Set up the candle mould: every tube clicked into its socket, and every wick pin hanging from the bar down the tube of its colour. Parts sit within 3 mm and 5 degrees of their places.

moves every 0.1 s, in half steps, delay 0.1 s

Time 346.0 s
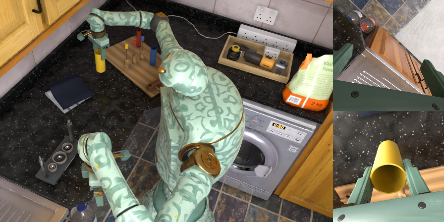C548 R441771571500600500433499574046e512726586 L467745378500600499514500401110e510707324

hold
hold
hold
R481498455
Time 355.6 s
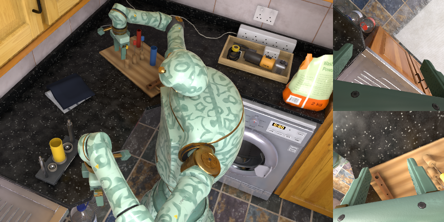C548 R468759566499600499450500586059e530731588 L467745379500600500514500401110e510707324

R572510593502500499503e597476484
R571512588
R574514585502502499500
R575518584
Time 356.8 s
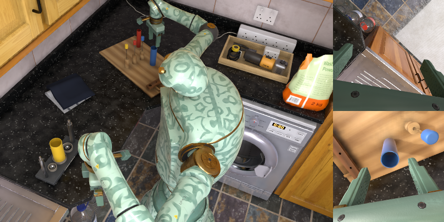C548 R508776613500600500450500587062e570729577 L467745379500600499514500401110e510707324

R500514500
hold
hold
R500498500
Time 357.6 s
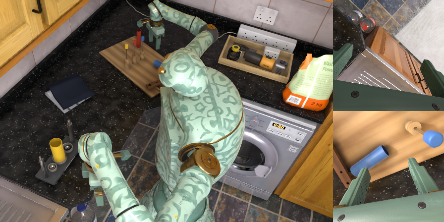C548 R508779613500600500450500587062e570731577 L467745379500600499514500401110e510707324

R517508490501520495500
R534516478505538488500e518514487
R544522472506552483500
R548524470505560481500
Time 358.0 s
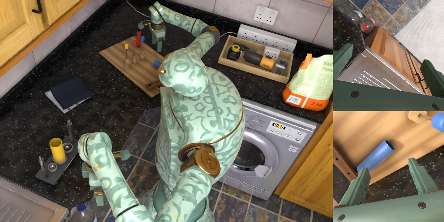C548 R514782609508600502474500596062e573733574 L467745379500600499514500401110e510707324

R548524470502564480500e516484491
R547524469500564479500
R545528470497564479500e505486497
R539532471495564480500e500492500
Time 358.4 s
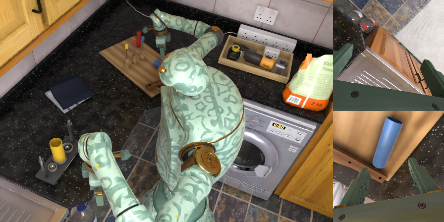C548 R523787604521598497515500599062e576731573 L467745379500600500514500401110e510707324

R530538476494564481500e493498504
R521544481492558482500
R512542489493540488500
R504532495497520495500
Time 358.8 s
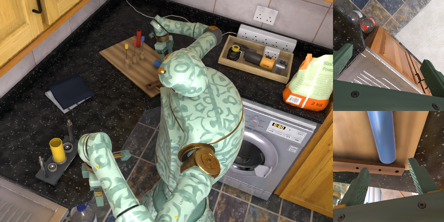C548 R529796599529594480556500583062e575731574 L467745378500600499514500401110e510707324

R501518497499508498500
hold
hold
hold
R503516501498500501496
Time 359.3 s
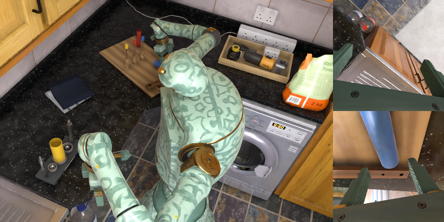C548 R529799598529593478561500579062e573734574 L467745378500600500514500401110e510707324

R503534501498500501492e495506503
R501542502
R500540500499498498500
R500534500
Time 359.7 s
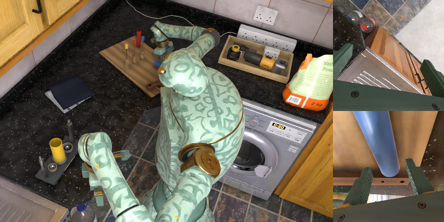C548 R529805599529593477561501579054e572735575 L467745379500600500514500401110e510707324

R500524500500500500460
R500514500501500502460
R500506500501500502490
R500506500500500500490
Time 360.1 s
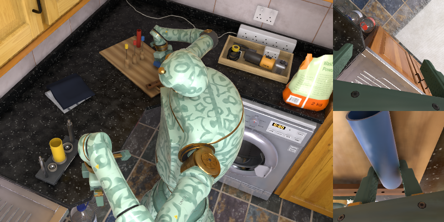C548 R529810599530593477561501580034e571737575 L467745378500600500514500401110e510707324

R500502500500500500490
R500480500
R500452500501498502500
R496424500505488509500e524462489
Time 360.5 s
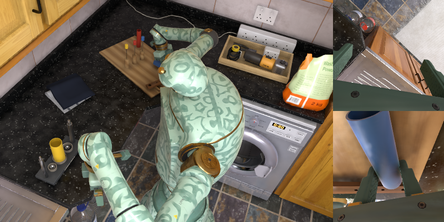C548 R529807599530593477560500580034e571736575 L467745379500600499514499401110e510707324

R487408501512478516500e530460483
R468408497512470521500e523466484
R446420494511466524500e509480492
R418446489512464525500e490502506
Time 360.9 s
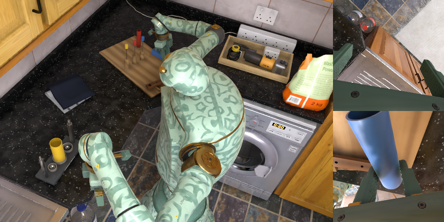C548 R522787598519598491542500591034e577728572 L468745378500600499514500401110e510707324

R400474481511464528500e475524517
R390492473508464530500e466538522
R390498469506462531500e462540522
R389502462504462532500e461542520
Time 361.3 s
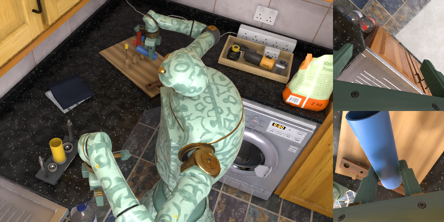C548 R503783594502600500520500598034e572732575 L467745379500600499514499401110e510707324

R390504457502462531500e458542519
R391504454500462532500e454540517
R392502451498462533500e453540515
R395502445496462533500e452538513
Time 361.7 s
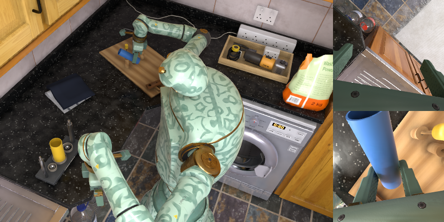C548 R476784583477597498488500599034e560742580 L467745379500600499514500401110e510707324

R400504438493462532500e451532512
R405506427490462531500e452532509
R415506420487462530500e457532506
R423506413487462530500e458530503
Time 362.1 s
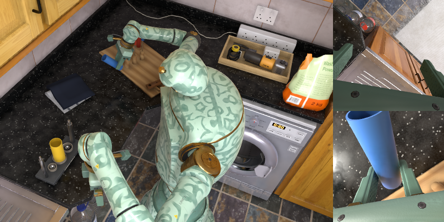C548 R459785571461591485464500593034e552747582 L467745379500600499514500401110e510707324

R430508406485462530500e460526502
R440508399482462529500e459524501
R447508395481462527500
R455508392480462525500e455492510
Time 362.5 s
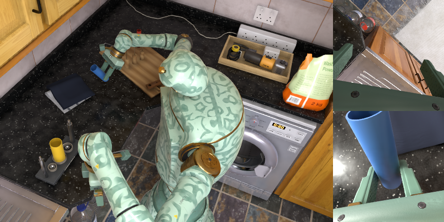C548 R444787550451579463439500579034e543752583 L467745379500600499514499401110e510707324

R462510393478464522500e446472515
R469510398477466520500e440458516
R474508407478468517500e427436517
R479512420480472514500e415420512
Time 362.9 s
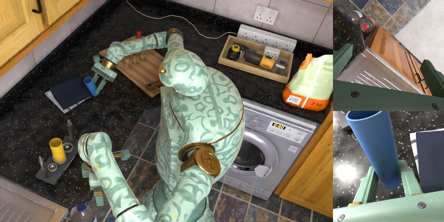C548 R436789527453564439420500560034e531747586 L467745379500600499514499401110e510707324

R482514432483476510500
R483516438484478509500
R484522440484478509500
R481530435483476510500e400486467
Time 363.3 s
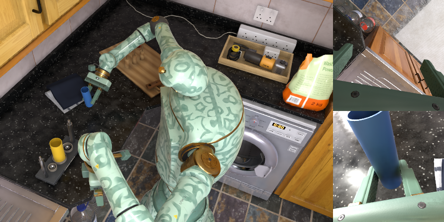C548 R433792512463552423410500544034e512731586 L467745379500600499514499401110e510707324

R481538435480474509500e410522464
R488544447483478507500e433542467
R495542466487486505500
R498536485
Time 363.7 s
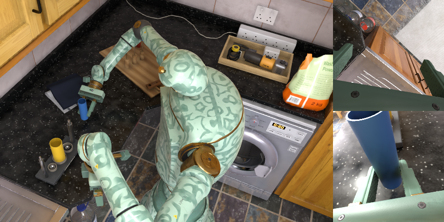C548 R429801499475538411404500527034e491735578 L467745379500600499514499401110e510707324

R500528496498498501500
R502514499
hold
hold
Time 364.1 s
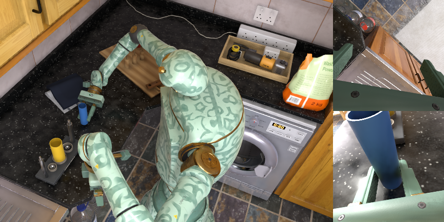C548 R429805498476537410403500526034e489737576 L467745379500600499514500401110e510707324

R501508502
R501516502
R500516500
R502510499
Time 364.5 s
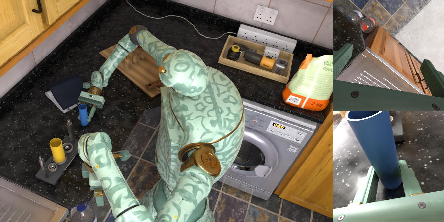C548 R429807498475537411404500526034e489738576 L467745379500600499514500401110e510707324

R503506501
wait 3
R500500500500500500500
hold
hold
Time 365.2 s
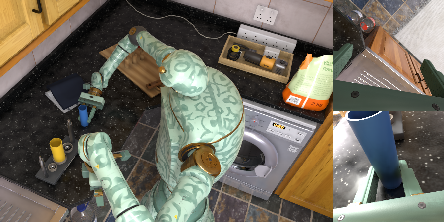C548 R429808498476537410404500526034e488739575 L467745379500600500514500401110e510707324

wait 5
R500500500500500500522
hold
hold
hold
R502490499
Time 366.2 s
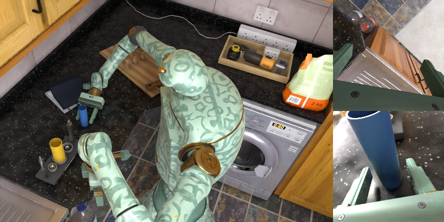C548 R429808498476537410404500526056e488739575 L467745379500600499514500401110e510707324

R502462499
R501430502
R500406500
R502396499504500500500
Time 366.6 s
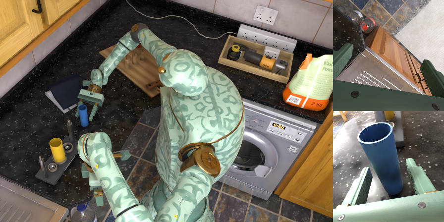C548 R429801498475537410404500526056e491735578 L467745379500600499514500401110e510707324

R501406502519504494500
R501422506532510488503
R501438511542514485500
R503450514547514482500e503456498
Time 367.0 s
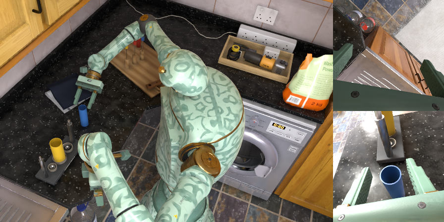C548 R430779499474553420405500531059e500723582 L467745379500600499514500401110e510707324

R503454517553516479500e487452489
R500452516558518476500e466442478
R496464505559518473500e436436456
R491490484556518473503e412436435
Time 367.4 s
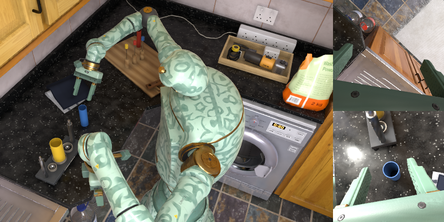C548 R430769503476583450410499543059e493711578 L467745379500600499514499401110e510707324

R494524481554518469500e401452420
R500552493555518466500e405472414
R504558502546516471500e424486424
R505552504530510480500e446508446
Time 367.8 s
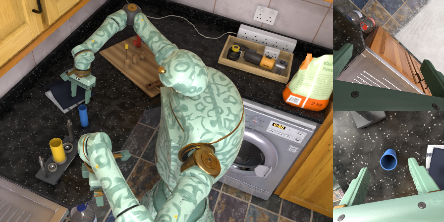C548 R429776500493599490416500554062e474704560 L467745378500600499514499401110e510707324

R505534504515506489500e471516473
R504514502505502497500
hold
hold
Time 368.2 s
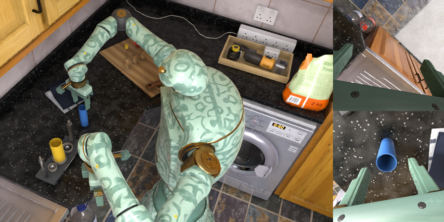C548 R430782501500600500418500558062e470706557 L467745379500600499514499401110e510707324

R502502499
R502516496
R503532494500500500491
R501540495
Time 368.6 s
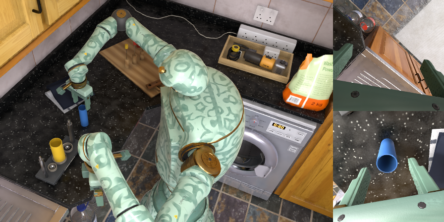C548 R430785500500600500418500558062e469708556 L467745379500600499514500401110e510707324

R502540499499500498494
R500532500
R500524500
hold
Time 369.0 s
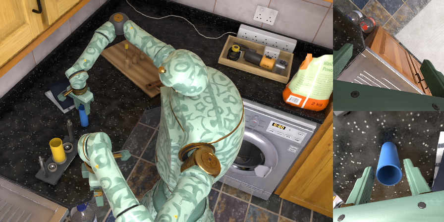C548 R430793500501600500418501558049e467712555 L467745379500600499514500401110e510707324

R503502501
hold
R501500502500500500460
R500500500500500500460
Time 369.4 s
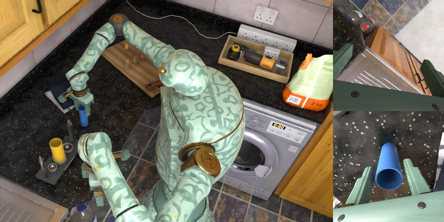C548 R430794500501600500418501558049e467712555 L467745378500600500514500401110e510707324

R500498500500500500460
hold
R499488498
R497466495500502500500
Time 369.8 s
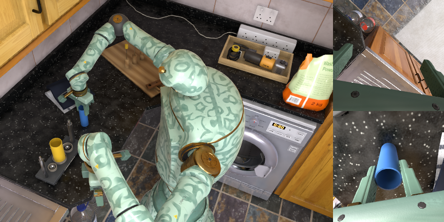C548 R430794500501600500418501558036e467712555 L467745378500600500514500401110e510707324

R486448483500508500500
R468442465500514500500
R454444448501516502500
R445450437501518502500
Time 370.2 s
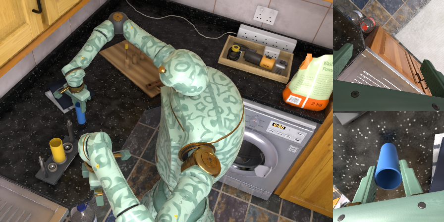C548 R426784496501600500422501562035e466708552 L467745379500600499514499401110e510707324

R446456430500520500500
R449462423500520500500
R458470418499520503500
R472480415499520503500
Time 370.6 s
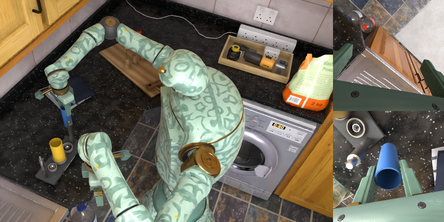C548 R414774479501600500433501574035e458704531 L467745379500600499514499401110e510707324

R495496422499518503500
R520514438501516502500
R532526456500512500500
R534534471500508500500
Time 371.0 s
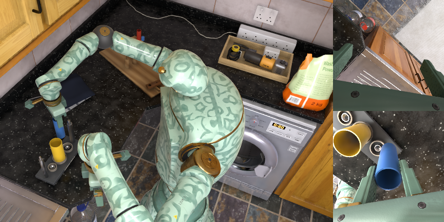C548 R414775463500600500443500582035e455706521 L467745378500600499514500401110e510707324

R523536484498506501500
R512532493
R504524500
hold
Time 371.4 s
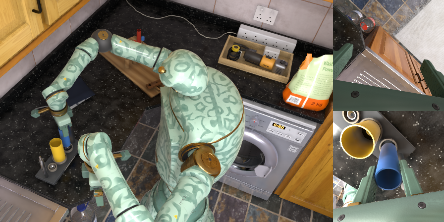C548 R418781460500600500446500584035e454709521 L467745378500600500514500401110e510707324

hold
hold
R500502500
R500508500
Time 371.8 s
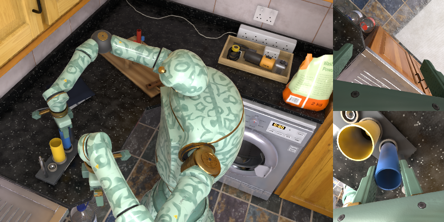C548 R418783460500600500446500584035e454709521 L467745378500600500514500401110e510707324

R500512500
R503514501
R503516501
R501516502
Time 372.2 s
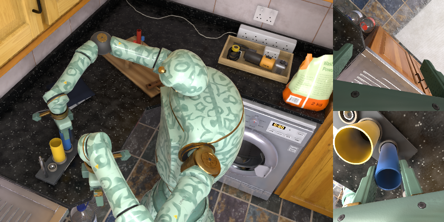C548 R418786460500600500446500584035e453711521 L467745378500600500514500401110e510707324

R500518500
R500520500
R501520502
R501528502
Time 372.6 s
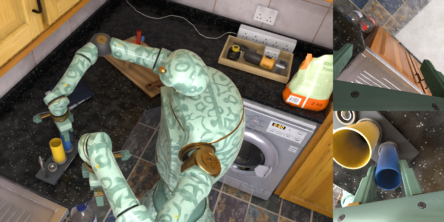C548 R418788460500600500446500584035e453713520 L468745378500600500514500401110e510707324

R501528502
R501528502501500497500
hold
hold
R501510502
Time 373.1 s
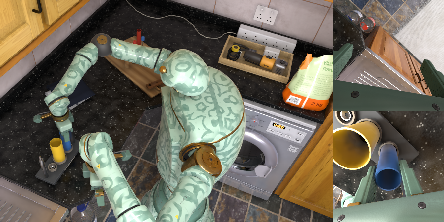C548 R418789460499600499446500584036e453713520 L468745379500600500514500401110e510707324

R501498502500500500500
R502494499
hold
hold
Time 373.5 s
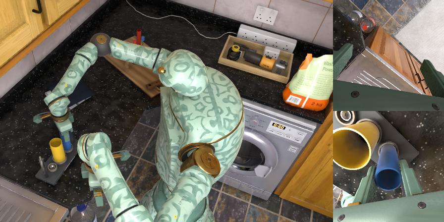C548 R418789460499600499446500584035e453713521 L467745378500600500514500401110e510707324

hold
R502498499
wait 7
R502498499500500500510
R502498499500500500509
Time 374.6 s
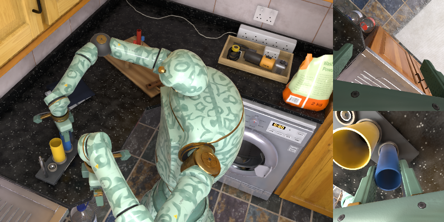C548 R418789460499600499446500584036e453713521 L467745379500600499514500401110e510707324

hold
R501476502
R499440503
R503414510
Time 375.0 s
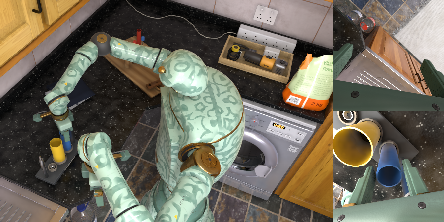C548 R418785460499600499446500584044e453712521 L467745378500600500514500401110e510707324

R507402524
R514414549
R523438577
R529464594
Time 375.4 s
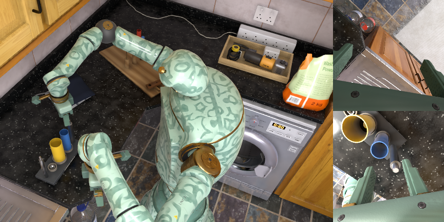C548 R420767468499600499446500584044e457701527 L467745378500600500514500401110e510707324

R532484604501502497500
R537496608
R538500607502502499503
R538502607
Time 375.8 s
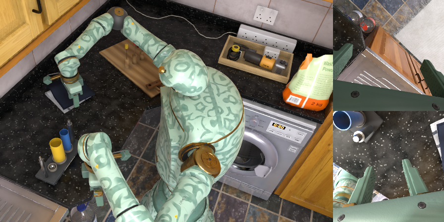C548 R428763493499600499447500585047e470699552 L467745378500600500514500401110e510707324

R538502607
R540504606
R542504605
R542504605e576546572
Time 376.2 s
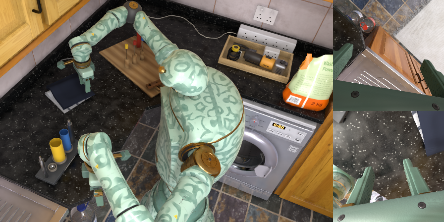C548 R435763513499600499447500585047e480702566 L467745379500600500514500401110e510707324

R540504606e577560566
R541504608e578564556
R540504606e581564548
R540504606501502497500
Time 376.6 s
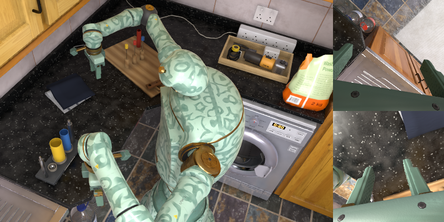C548 R443764535499600499447500585047e497713580 L467745379500600500514500401110e510707324

R541504608
R543504607
R542504605503500498503
R540506606
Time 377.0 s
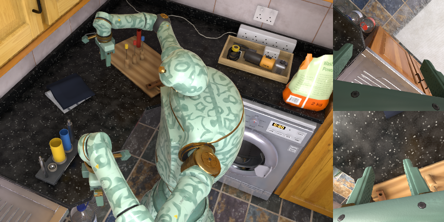C548 R452765558499600498448501586050e514728587 L467745379500600500514500401110e510707324

R540506606e559524506
R541506608502502499500e562508504
R542506610e552494502
R541506608e549486502
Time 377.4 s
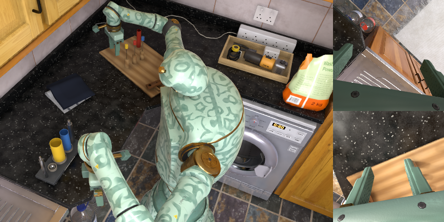C548 R460766580499600498449501586050e527735588 L467745379500600500514500401110e510707324

R541506608e541476499 Le500500500
R541506608e533480497
R541506608503502498500
R539508609
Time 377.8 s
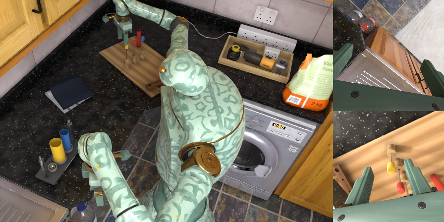C548 R468767603499600499449501586050e536731588 L467745378500600500514500401110e510707324

R539510609
R541510608
R541510608e482496501
R540514606
